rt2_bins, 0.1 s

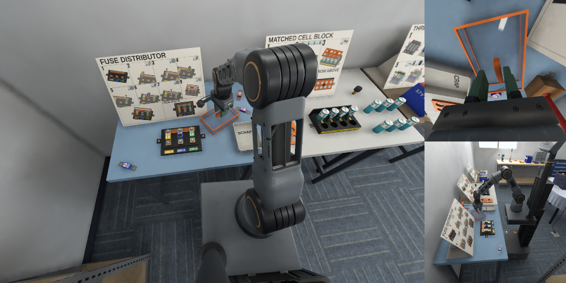R 501 87 72, -1 0 -100, 84 55 -1, 32. Base. Head -4 60. Camera 6 162 649, 50 -3 -87, -7 -100 0

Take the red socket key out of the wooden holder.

0 137 125 140 128 128 118 132 128 128 128 128 128
